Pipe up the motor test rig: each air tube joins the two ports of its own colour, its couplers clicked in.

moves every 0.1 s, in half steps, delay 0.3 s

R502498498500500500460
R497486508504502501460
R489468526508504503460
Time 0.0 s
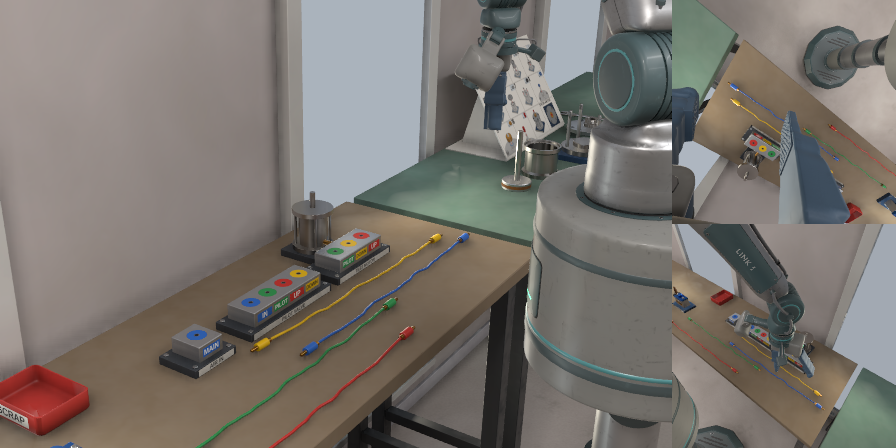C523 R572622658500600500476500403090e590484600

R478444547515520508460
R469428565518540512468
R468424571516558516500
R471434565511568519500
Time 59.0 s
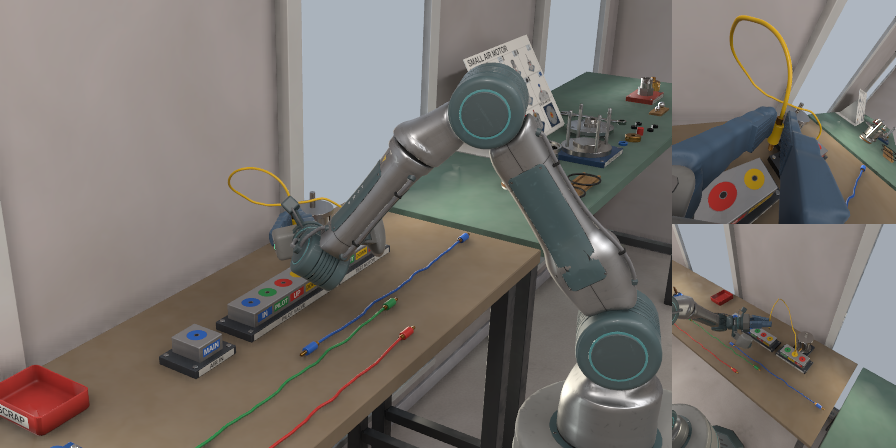C523 R481664644477506597597493524011e550586566

R504514497498500498500
R502504500
hold
hold
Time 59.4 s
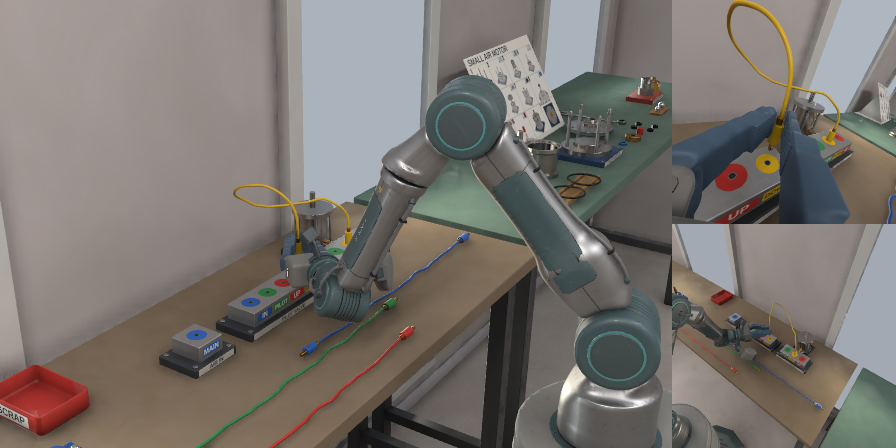C523 R482674644470503595595501530011e546590568

hold
hold
hold
hold
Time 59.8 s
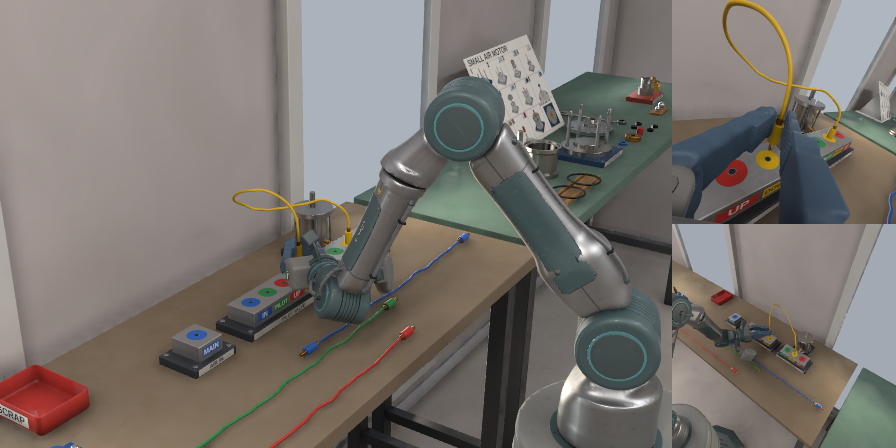C523 R482674644470503595596500530011e546590568

hold
R502506502502500498500
R503516504504500497500
R501522504
R500522502
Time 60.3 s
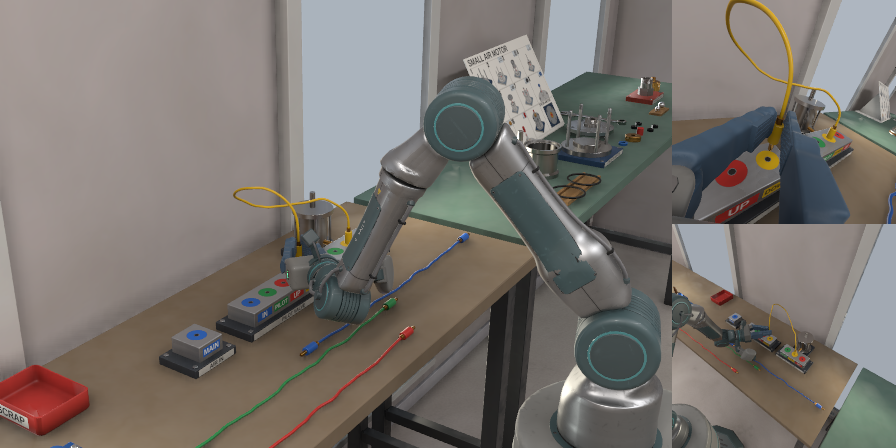C523 R482674644470503595596500530011e545590569

R502518500
R504518499
R502522500498500498500
R501530504496500499500
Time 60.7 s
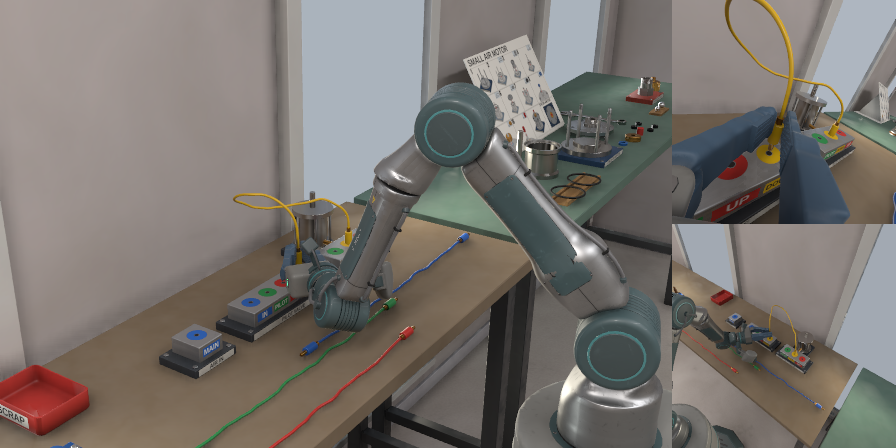C523 R482679645471502596596499530011e542593570

R499538508494500497500
R498542512
R498542512493500495500
R499538510
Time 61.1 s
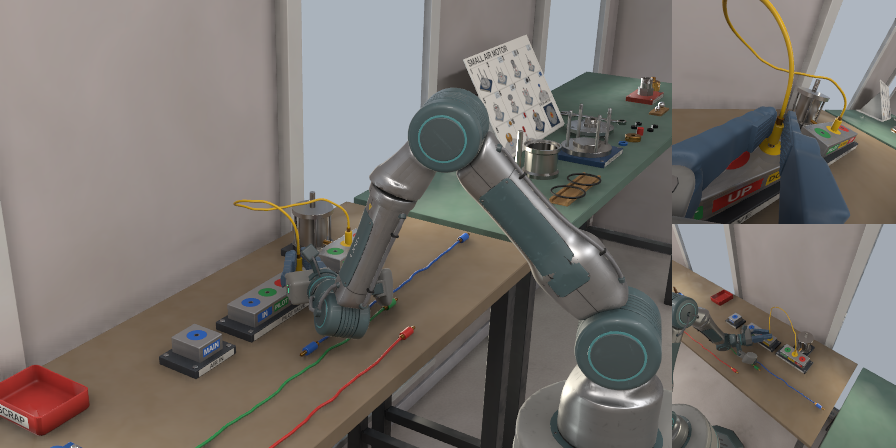C523 R482681645470502596596500530011e540596571

R501524504495500495500
R502510498497500496500
R504502497499500496500
R504496497
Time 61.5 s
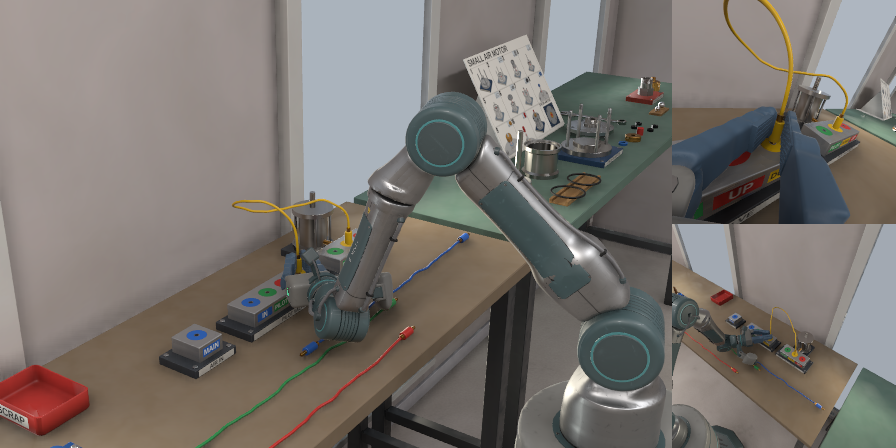C523 R482683645471502596596500529011e539596572

R504494497
hold
hold
hold
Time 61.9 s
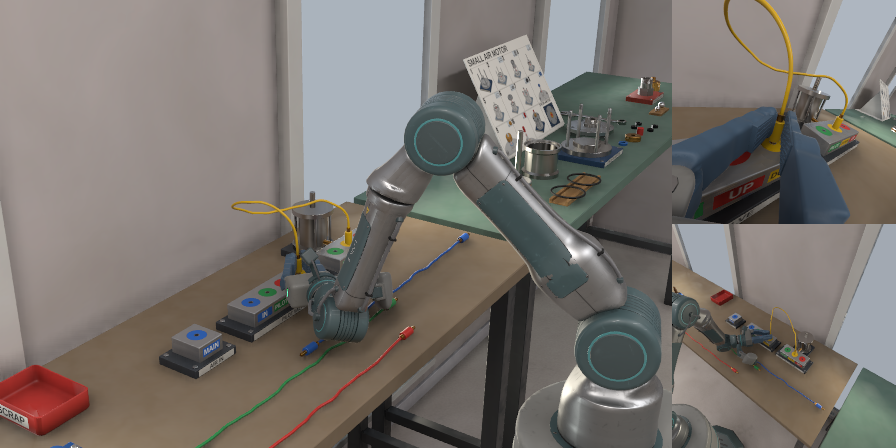C523 R482683645471502596596499529011e539596571

hold
hold
R502496498
hold
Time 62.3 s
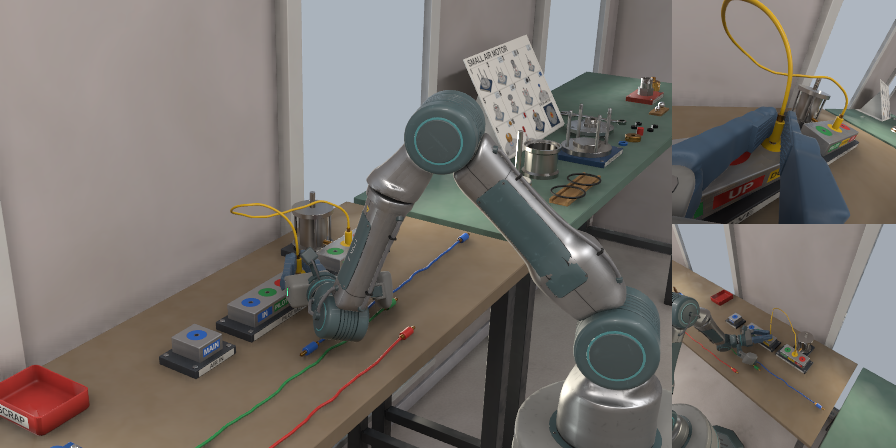C523 R482683645471502596596499529011e540595571

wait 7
R502498498500500500510
hold
hold
hold
R502492500
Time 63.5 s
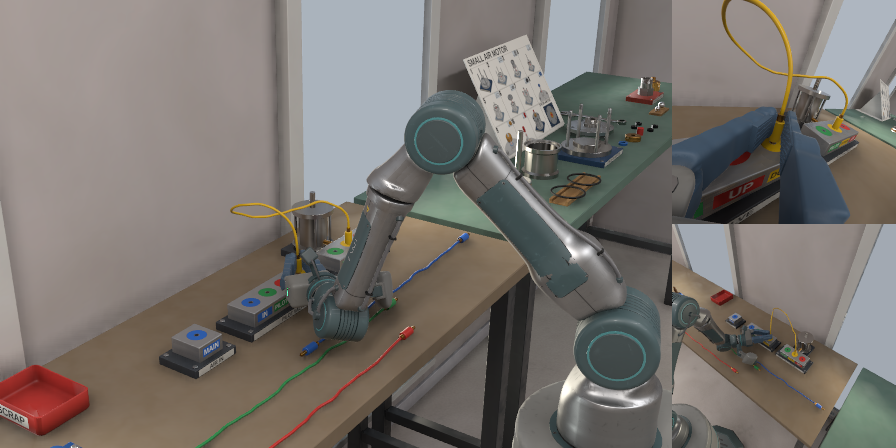C523 R482682645471502596596498529017e539596571

R503482506
R501472508498498502500
R501472510
R499478506498500502491
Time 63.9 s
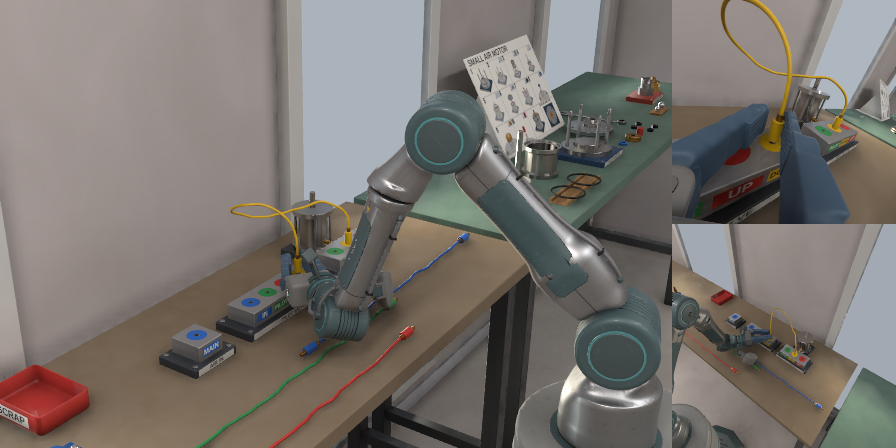C523 R482682646471502596596498529021e540595571

R494490503
R494496499
hold
hold
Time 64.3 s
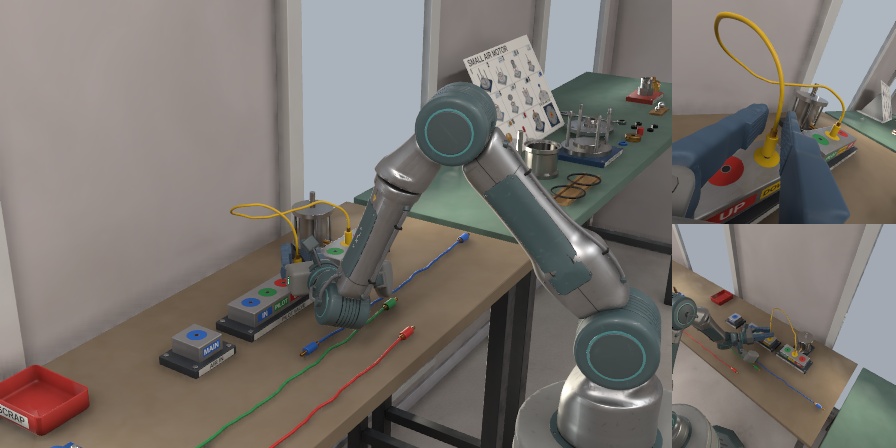C523 R481677647470503595595500530015e543592571

R502496498500500500496
hold
R502498498500500500497
hold
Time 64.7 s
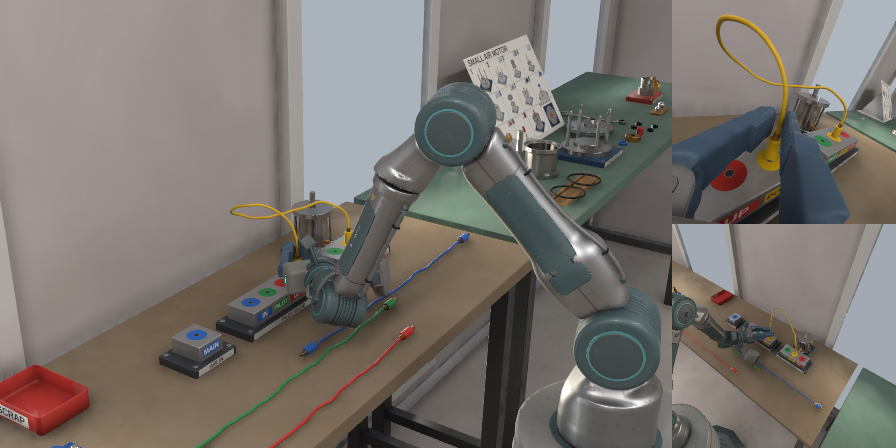C523 R481677647470503595595500530008e543592571

hold
hold
hold
R502504498
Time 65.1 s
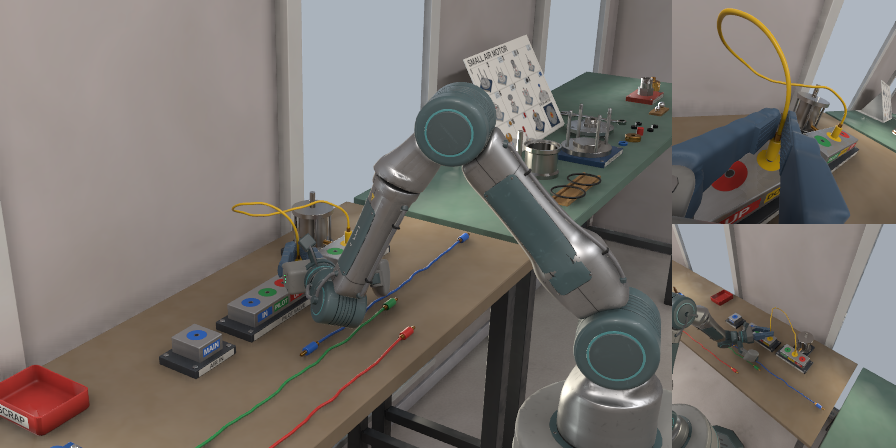C523 R481677647471503596596500529007e543592571

R502512498498500500500
R502520500496500499500
R502526500
R502528498
R502526498
hold
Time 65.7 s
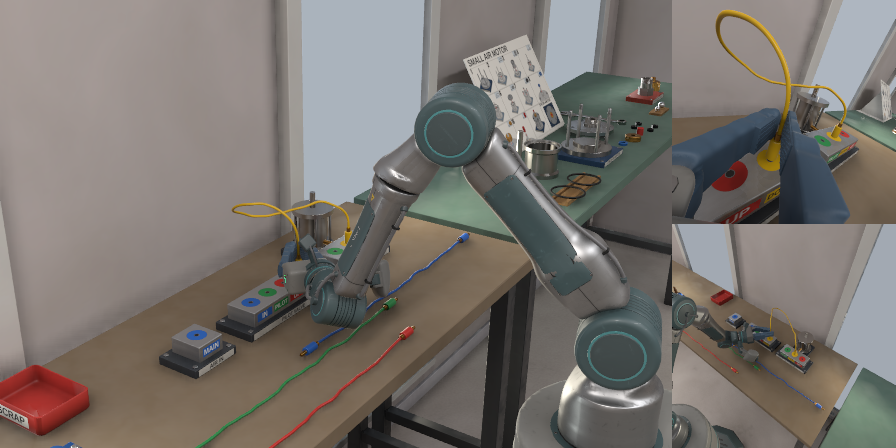C523 R481678647471503596596501529007e542593571

hold
hold
hold
hold
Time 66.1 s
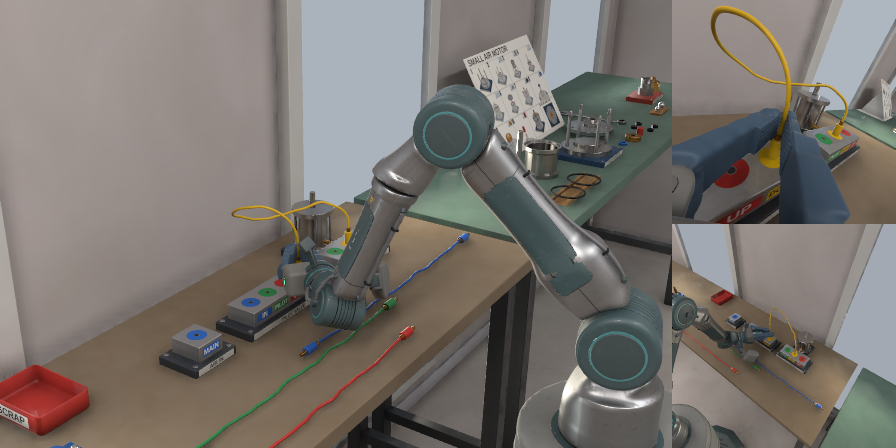C523 R481679647471503596596501529006e542594571

R504516499496500499500
hold
hold
R502508500498498498500
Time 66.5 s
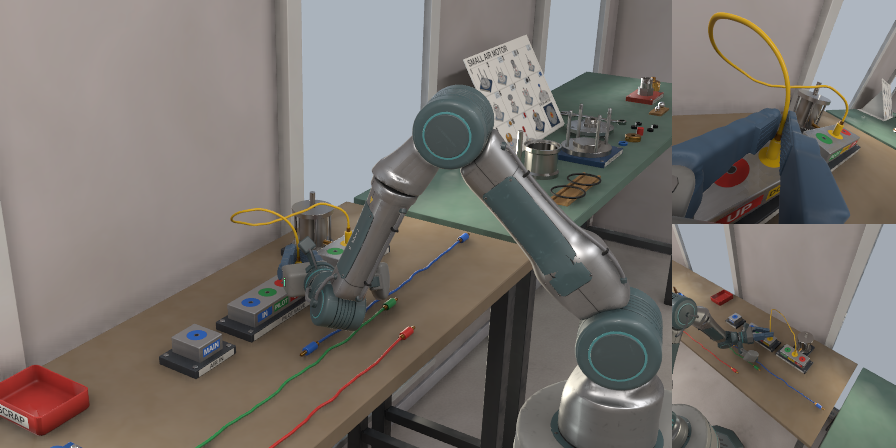C523 R480679647471504596596501529006e542594571

R502500498500498498500
R502496498502500500500
R502492498
hold
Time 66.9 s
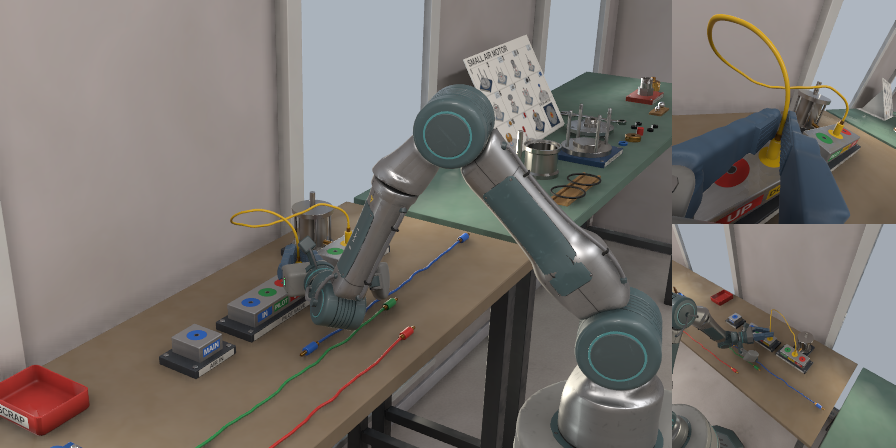C523 R480679647470504595595500530006e542593571

R502490500
hold
hold
R502496498500500500500
hold
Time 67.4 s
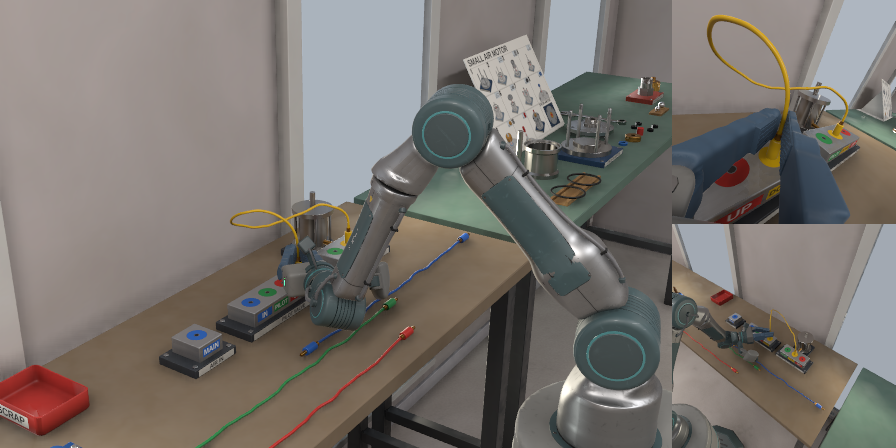C523 R480679647471504596596500529006e542593571

hold
hold
R502496498500500500514
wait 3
R505500493500498500500
R511496480500496498500
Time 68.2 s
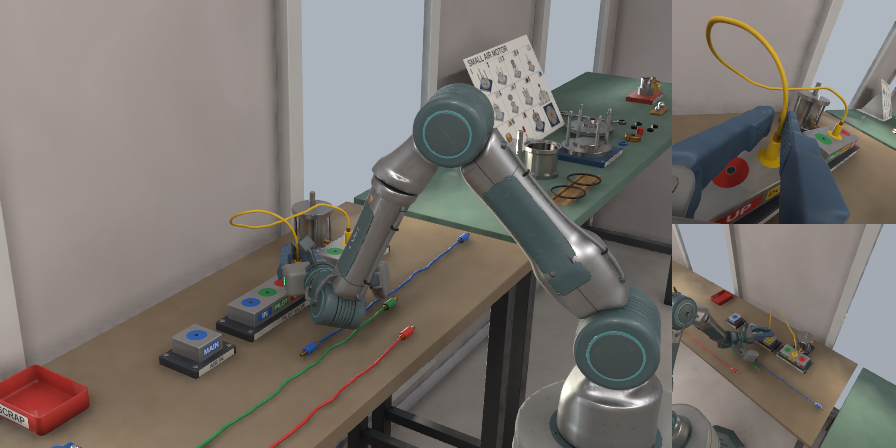C523 R481678647471504596596500529020e543593571

R519488463499496496500
R524480440497498494500
R524476426493510495500
R524476424485534496500
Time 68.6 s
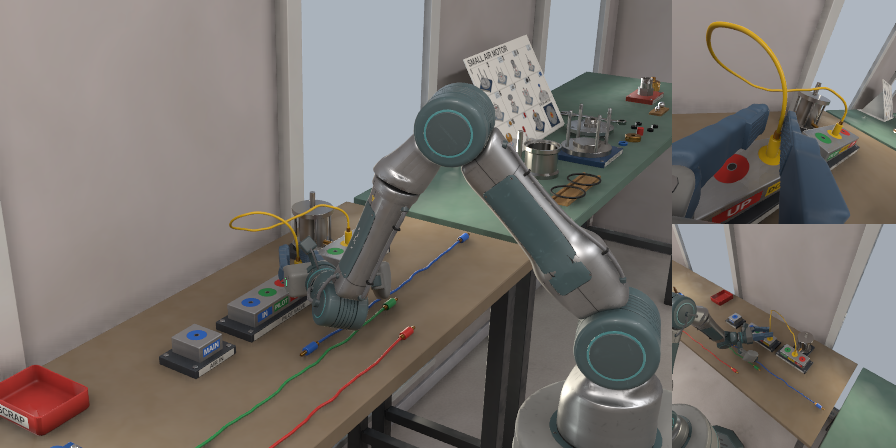C523 R482678645469504595595499531020e544591569

R523480432474552500500
R520488439462560503500
R518496443452560507512
R515504445445554508500
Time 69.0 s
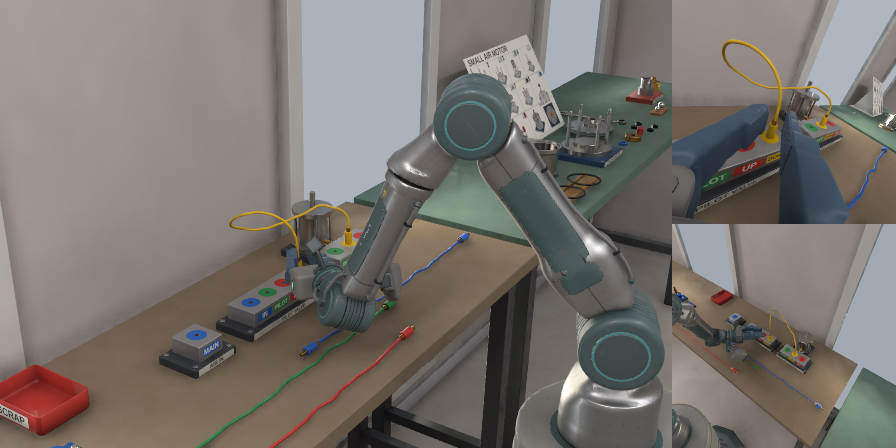C523 R486674631482512598598498518020e548586558

R511508446439548511500
R509512446435544513500
R506514445433540515500
R504516443432534516500
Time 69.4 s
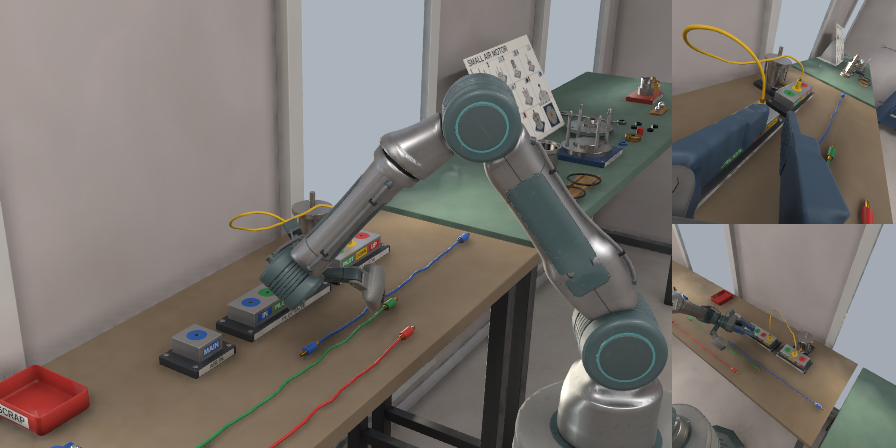C523 R490674619518543588598501480026e550585555

R504518443430530516500
R502520441428528516500
R500524441428528516500
R498528440428526516500
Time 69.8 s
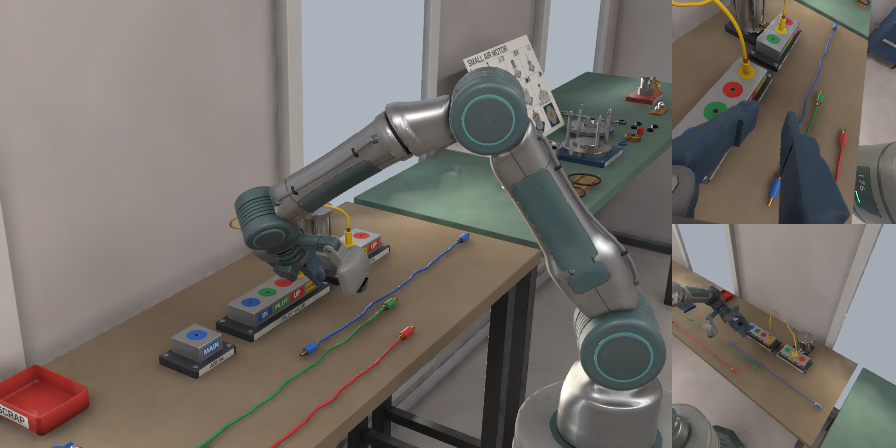C523 R491677608532578554589494456032e554583559

R498534444432524516500
R497542452443520510500
R499548466460514504500
R499542482477506497500
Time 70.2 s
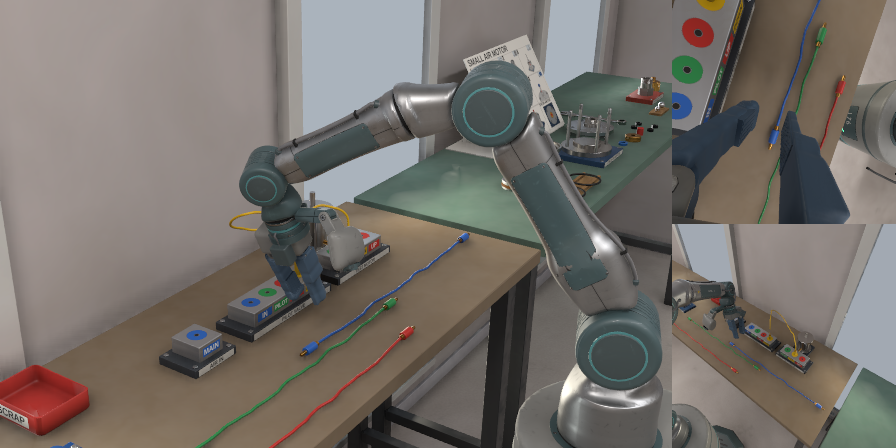C523 R491682596529596504582478446032e555583567

R503528494
R502512498
hold
hold
